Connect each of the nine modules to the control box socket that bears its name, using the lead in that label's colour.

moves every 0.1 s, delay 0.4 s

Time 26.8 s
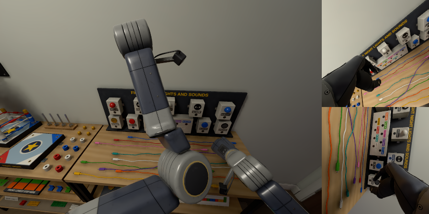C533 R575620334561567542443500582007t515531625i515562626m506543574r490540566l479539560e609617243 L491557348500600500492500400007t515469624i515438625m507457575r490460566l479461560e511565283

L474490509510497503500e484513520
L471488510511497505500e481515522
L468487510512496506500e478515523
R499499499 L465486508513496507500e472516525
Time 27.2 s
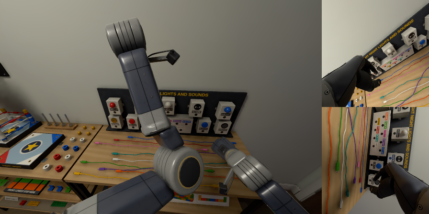C533 R575620334561567542443500582007t515531625i515562626m506543574r490540566l479539560e609617244 L484554351497600509495509400007t515469624i515438625m507457575r490460566l479461560e507568288

L464485507513497510500e467518526
L464485506513498512500e465519524
L465486504513499514500e460521523
L467486502513500516500e456521521
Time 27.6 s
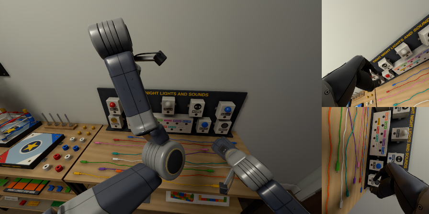C533 R575620334561567542443500582007t515531625i515562626m506543574r490540566l479539560e609617243 L470548357487596526499526403007t515469624i515438625m507457575r490460566l479461560e497575299

L470489500512501518500e451523518
L473493499510502520500e447524514
L477498498507503521500e445523509
L481504497505504522500e444524503
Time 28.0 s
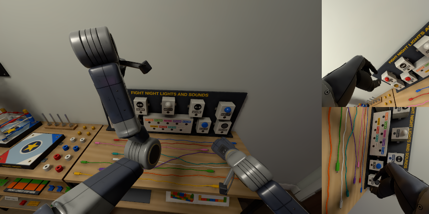C533 R575620334561567542443500582007t515531625i515562626m506543574r490540566l479539560e609617243 L457543360470586542494542409007t515469624i515438625m507457575r490460566l479461560e485581307

L484511497502506523500e443524498
L488518497499507523500e443523492
L490524497497508522500e444523486
L492530496495508521500e448522481
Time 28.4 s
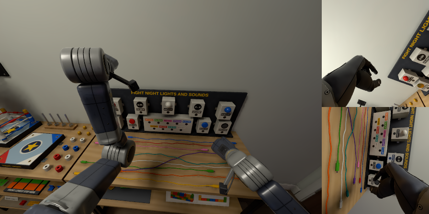C533 R575620334561567542443500582007t515531625i515562626m506543574r490540566l479539560e609617243 L444540360445564555474549417007t515469624i515438625m507457575r490460566l479461560e457593313

L493535496494508518500e450520476
L493539497493507515500e452518472
L493542498492506512500e457515469
L493544498492505509500e461514467
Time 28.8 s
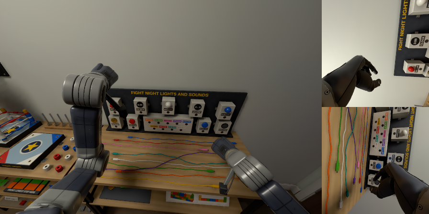C533 R575620334561567542443500582007t515531625i515562626m506543574r490540566l479539560e609617243 L440550359433544560450532420007t515469624i515438625m507457575r490460566l479461560e432603308

L493545497492504505500e466512466
L494546497492503502500e470510467
L494546495492503500500e474509466
L495546493492503498500e478509466
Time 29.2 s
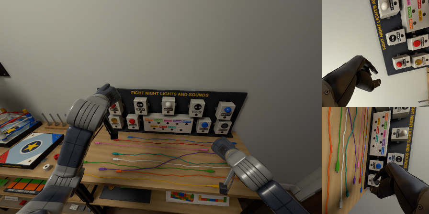C533 R575620334561567542443500582007t515531625i515562626m506543574r490540566l479539560e609617243 L438565359431538561439514422007t515469624i515438625m507457575r490460566l479461560e417609298

L497544491492503496500e483508468
L499542489492502495500e486507470
L500539487493502495500e489506471
L501536487493502494500e492505474
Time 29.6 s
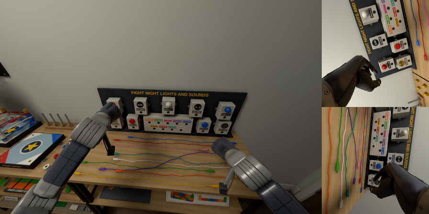C533 R575620334561567542443500582007t515531625i515562626m506543574r490540566l479539560e609617243 L435586357432543560435503424007t515469624i515438625m507457575r490460566l479461560e404614283

L502531487493501494500e494504478
L503526488494501494500e496503481
L503522489495501494500e497504483
L503518490496500495500e497503487
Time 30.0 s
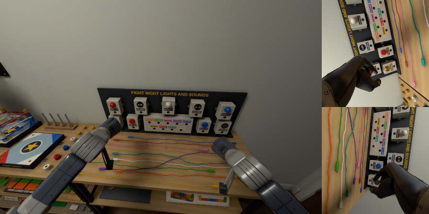C533 R575620334561567542443500582007t515531625i515562626m506543574r490540566l479539560e609617243 L435605353438554557432500426007t515469624i515438625m507457575r490460566l479461560e397617269

L503514491497500496500e498502490
L502509494498501497500e499501492
L501505496e500501496
Le500500499
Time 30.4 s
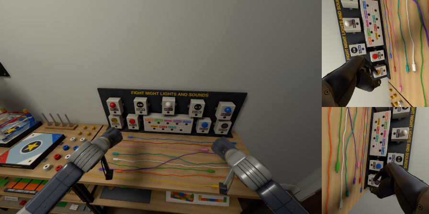C533 R575620334561567542443500582007t515531625i515562626m506543574r490540566l479539560e609617244 L437617347444564552431500427007t515469624i515438625m507457575r490460566l479461560e395619259

hold
hold
hold
hold
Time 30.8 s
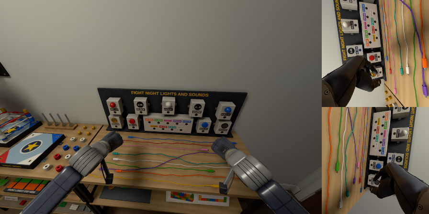C533 R575620334561567542443500582007t515531625i515562626m506543574r490540566l479539560e609617244 L437620346446567551431500428007t515469624i515438625m507457575r490460566l479461560e395620256

hold
L501499499
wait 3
R505507509501505499500 L497508510501495500500
R511514520502510499500 L494515521502490500500
R513515524507511502500 L493515524506489498500
R513511521512510504500 L492510522511490495500
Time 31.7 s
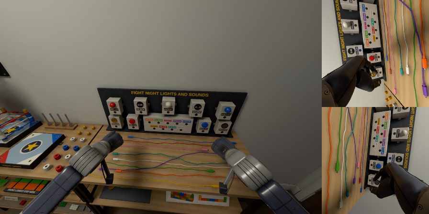C533 R575620334561567542443500582007t515531625i515562626m506543574r490540566l479539560e609617244 L438620346446567551431500428007t515469624i515438625m507457575r490460566l479461560e395620257

R512507518515510505500 L492507519514490493500
R513507518515510505500 L491507520514490493500
R516511527512511503500e484512506 L490511528512489495500
R520516536509513500500e487505521 L488516538508488498500
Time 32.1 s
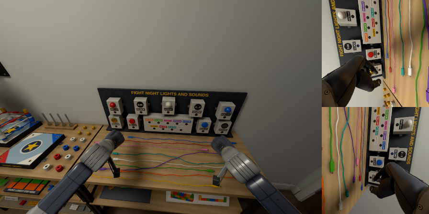C533 R579624341565565538453496588007t515531625i515562626m506543574r490540566l479539560e606620246 L435625353441566548440504420007t515469624i515438625m507457575r490460566l479461560e399623259

R521520540503515498500e490498535 L488521543503486501500
R521523540498516497500e491491545 L488522543499484503500
R517524534495516497500e491487547 L490523535496484505500
R513524525492515497500 L493524526493485505500
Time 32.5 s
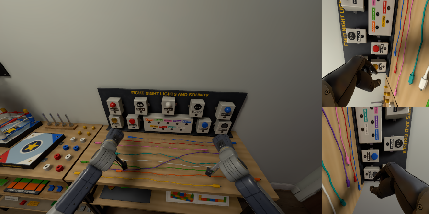C533 R586629354569561539471474592007t515531625i515562626m506543574r490540566l479539560e597627248 L431630366439562550457526414007t515469624i515438625m507457575r490460566l479461560e410631260

R508524516489512497500 L495524516490488504500
R504522510488509498500 L497521509489491503500
R502512504493505500500 L499512503492495502500
R500503500
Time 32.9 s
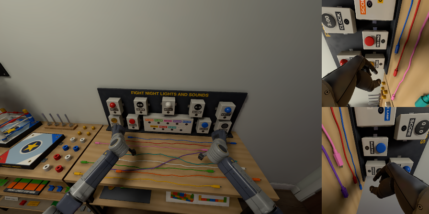C533 R594639367577560522490477597007t515531625i515562626m506543574r490540566l479539560e594624261 L426639380428560534474523406007t515469624i515438625m507457575r490460566l479461560e413627274

R500499498500500500500 L500499498
hold
R499500499 L500501500
R499507500 L501507501500499500500
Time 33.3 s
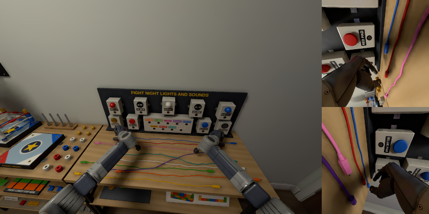C533 R597648372581559502504492600007t515531625i515562626m506543574r490540566l479539560e589620273 L424649385421559515487507401007t515469624i515438625m507457575r490460566l479461560e419623285

R498515501500501500500 L501514501501498500500
R499516500 L501515501
R500513499 L500513500
R500509498 L500509500e500498503
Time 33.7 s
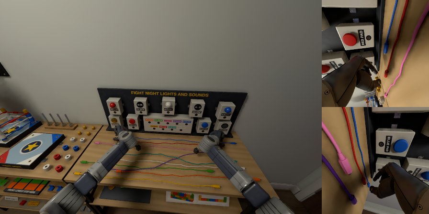C533 R597648372581559502504492600007t515531625i515562626m506543574r490540566l479539560e589620274 L424649385421559515487507401007t515469624i515438625m507457575r490460566l479461560e419623286

R499506499 L500506501
R500504499 L500504501
R500503499 L500503500
hold
